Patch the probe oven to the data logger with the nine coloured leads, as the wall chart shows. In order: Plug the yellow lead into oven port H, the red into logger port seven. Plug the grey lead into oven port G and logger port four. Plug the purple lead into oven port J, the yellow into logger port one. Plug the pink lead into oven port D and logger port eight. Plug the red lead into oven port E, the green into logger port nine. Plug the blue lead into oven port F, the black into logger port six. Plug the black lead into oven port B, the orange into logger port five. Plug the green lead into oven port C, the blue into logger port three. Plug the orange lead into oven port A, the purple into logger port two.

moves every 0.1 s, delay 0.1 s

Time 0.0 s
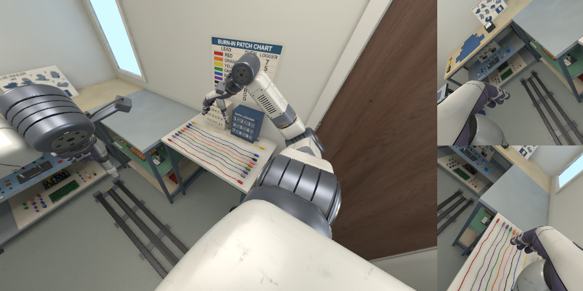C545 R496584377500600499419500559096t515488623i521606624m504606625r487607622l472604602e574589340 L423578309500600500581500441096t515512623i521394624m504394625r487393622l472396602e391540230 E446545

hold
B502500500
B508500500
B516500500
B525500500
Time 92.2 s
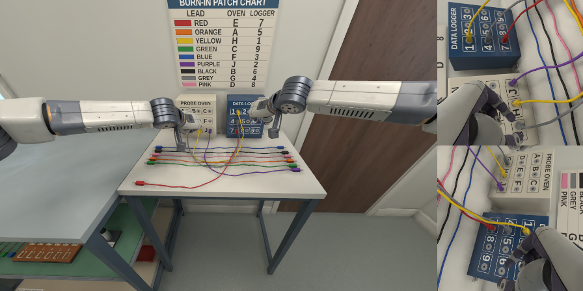C534 R546564383542571557419500559007t515531624i515562625m506544574r490541566l478539560e607521289 L465577386461570559417501444007t515469625i516438625m507457574r490459566l479461560e399528297 E500534

R525517490500520500500 L471500489499480500500
R525517490500520500500 L470501489500480500500
R525517490500520500500 L470501489500480501500
R524517490499520500500 L470502490500480501500
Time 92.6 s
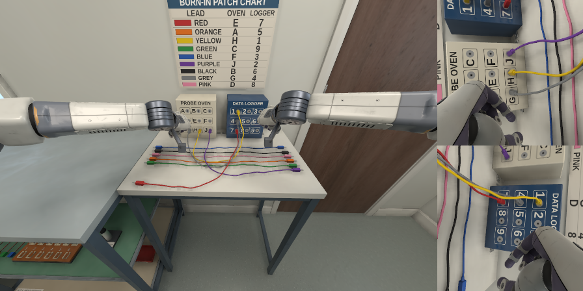C534 R556571378556571544438499579007t515531624i515562625m506544574r490541566l478539560e608521288 L453577381446571546436501423007t515469625i516438625m507457574r490459566l479461560e396527295 E500534

R524519491499520500500 L471504490500480500500e500496498
R522520492500520500500 L472509491500480500500
R519521493500520499500e492501508 L476513492499480500500
R516520494500520499500e488501511 L480517494499480501500
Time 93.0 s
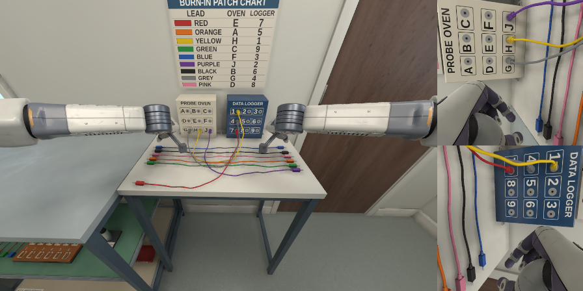C534 R566578374565571527462499593007t515531624i515562625m506544574r490541566l478539560e608523289 L441579377436571530459501409007t515469625i516438625m507457574r490459566l479461560e395526294 E500534

R513519497500520499500e485502514 L486517496500480500500
R510516498500520500500 L489515498500480500500
R507513499499520500500 L493512499500480500500
R504509499499517500500 L495508500500482501500
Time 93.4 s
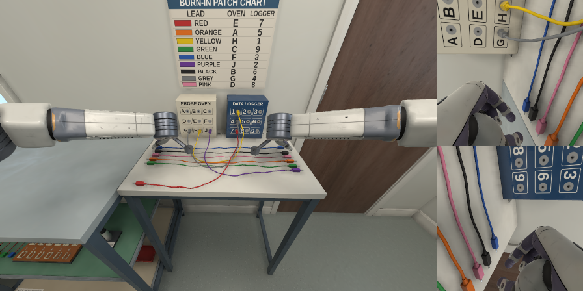C534 R571586372570571508489500599007t515531624i515562625m506544574r490541566l478539560e603524294 L435586374430571510486501401007t515469625i516438625m507457574r490459566l479461560e399528297 E500534

R501504500500510500500
hold
L500499499500500500500
R500499500
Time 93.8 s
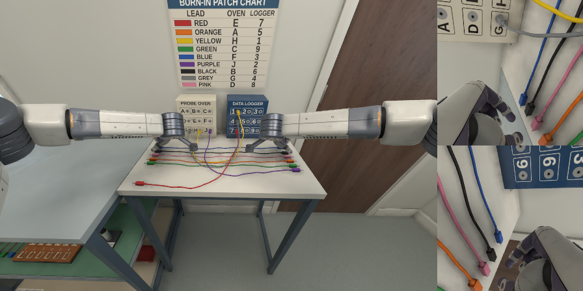C534 R572587371571571499502500600007t515531624i515562625m506544574r490541566l478539560e599526298 L434587374429571502498501400007t515469625i516438625m507457574r490459566l479461560e403529301 E500534

hold
hold
hold
R501500501
hold
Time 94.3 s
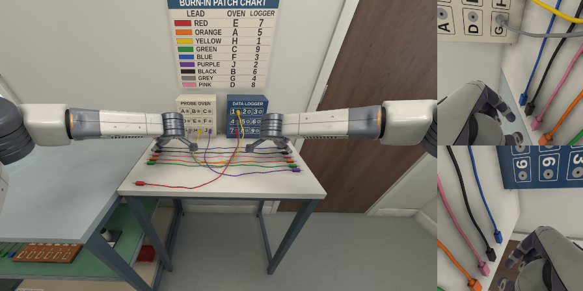C534 R572587372571571499501500600007t515531624i515562625m506544574r490541566l478539560e599526298 L434587374429571502498501400007t515469625i516438625m507457574r490459566l479461560e403529301 E500534

hold
hold
R501507501500502500500 L498508501499499500500
R502515502500503500500 L497515503
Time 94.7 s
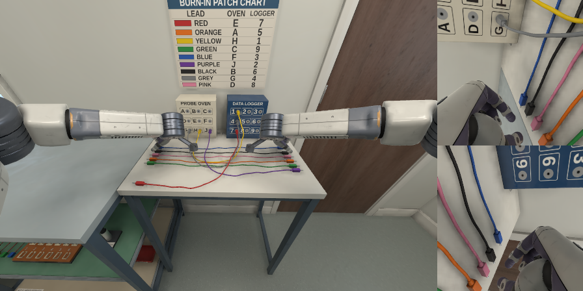C534 R572587372571571499502500600007t515531624i515562625m506544574r490541566l478539560e599526298 L434587374429571502498501400007t515469625i516438625m507457574r490459566l479461560e403529301 E500534

R502520502 L498521503
R501521501 L499521502
R500517499e496505504 L500517500e503505503
R500512499 L500512499
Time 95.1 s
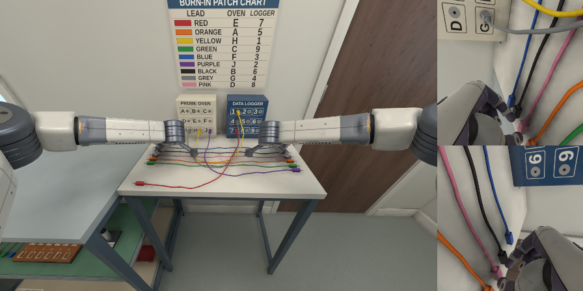C534 R573595372571571497504500600006t515531624i515561625m506544574r490541566l478539560e598529300 L433595375429571500499500400007t515469625i516438625m507457574r490459566l479461560e404533302 E500534

R500507500 L501508500
R500503501 Li499499501
hold
Ri500502500
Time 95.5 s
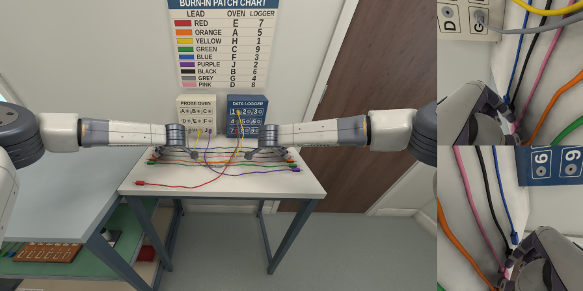C534 R573596373571571498504499600006t515531624i515561625m506544574r490541566l478539560e597530301 L433597375429571501499500400006t515469625i515439626m507457574r490459566l479461560e404533303 E500534

hold
Ri500502501
Rt500505500i500498501 Lt500494500i500505500
Ri500497500 Li501506500
Ri501494500 Lt500494500i501507500
Rt499500500i500498500 Lt501496499i501505499
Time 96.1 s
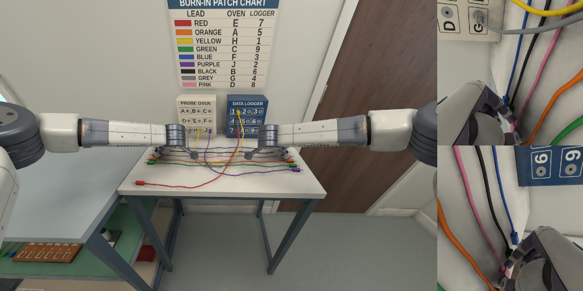C534 R573597372571571498504499600002t515534624i516560626m506544574r490541566l478539560e597530301 L433597375429571501499500400002t515466625i516441626m507457574r490459566l479461560e404533303 E500534

Rt501506498i501494498m500500499r500500499l501500499 L499501500t502489496i502510496m500500498r500500498l500500498
Rt501513496i502488495m500500497r500500497l501500497 Lt502483493i503516493m500500497r500500497
Rt502517494i503484493 Lt502481493i503518492m500500497r500500497l501500497
Rm500500497r500500497l501500497 Li503519493m500500497r500500497
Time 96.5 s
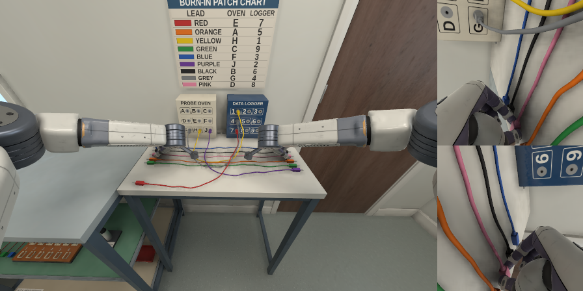C534 R573597372571571497504500600001t515535624i516558625m506544573r490541565l479539558e597530301 L433597375429571501499500400000t515464624i516442626m507457572r490459564l479461558e404533303 E500534

R500496500t502516494i503484494m500500497r500500497l501500498 L500498500t502486495i503516494m500500497r500500497l501500498
R500487500m500500497l501500498 L500492500t502484494i503518493m500500497r500500497l500500498
R500476500500497500500t502513495i502487495m500500497r500500497l500500498 L500486500500504500500t502485495i503516494m500500497r500500497l500500498
R499468499500489500500t501508498i501491497m500500497l500500498 L500480498500511500500t501490497i502511496m500500497l500500498
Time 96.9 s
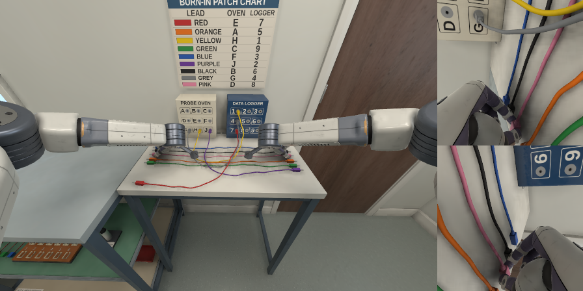C534 R573595372571571497504500600000t515536624i517558625m507544569r490540561l479539555e598529300 L433596374429571501499500400000t515464624i516443626m507456569r490460561l479460555e404533302 E500534

R497464499500483500500t501506499i500493498m500500497r500501497l500500498 L500478497500517500500t501492498i502509497m500500497r500499497l500499498
R494461501500481500500i501493498m500500497l500501498e517483479 L500475498500519500500i501509497m500500497l500499498
R488461504500481500500m500500497e512484482 L502476499500519500500m500499498
R482463507500480500500t501507498m500501498r499501499l500501499e507487486 L505476501500519500500r499499499l500499499
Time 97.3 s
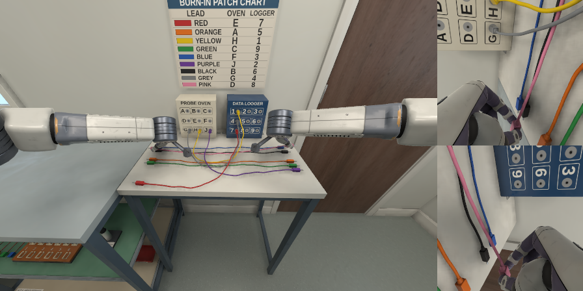C534 R572581373570571511485500599001t515535624i516558625m507544566r490541558l479540553e604523293 L433588375431570514479499402000t515465625i516442626m507456565r490459558l479460553e397529297 E500534

R479466509500480500500e505491490 L509479503500519499500
R477467510500480500500e502491493 L512481505500520499500
R477468510500480500500t501509497i501491497r500501499l500501500 L516484506500520500500t501489497i502511497m500500499r500499499
R477469510500481500500t502511496i502489496l500501499 L518487507500520500500t501487496i502512496
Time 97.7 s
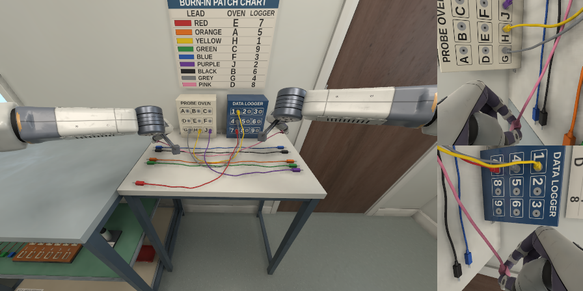C534 R563567377564571529458500591001t515535624i516558625m507545564r490542557l478541552e606519289 L437579376437571532454500411001t515465625i516442626m507455564r490458557l478459552e391527291 E500534

R476471512500481500500t502512496i502488496m500500499 L519489507500520500500t501490497i502511496r500499499
R473474515500480501500t502514495i502486495 L518490508500519499500i501510496e496498495
R470482519500480501500t502515495i502484494 L519490509500519499500t502489497i502512496l500500499
R469491522500480500500t502516494 L519491510500520500500t501487496i502513495
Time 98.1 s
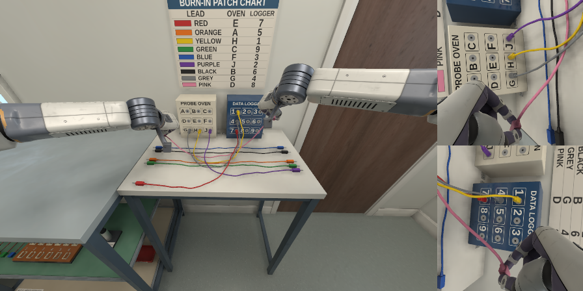C534 R553555382554571545435501576000t516536624i516558625m507545563r490543556l478542551e605517288 L445574380448571548432499427001t515464625i516442626m507455563r490457556l478459551e389527289 E500534

R469500524500480500500e487507514 L520493510500520500500t502485495i503515495
R470508524500480501500e488511515 L518496512500520499500t502484494i503517493
R476518520501480501500e494517514 L518498513500520499500t502482494i503518493
R485530514501480500500 L517501515500520500500
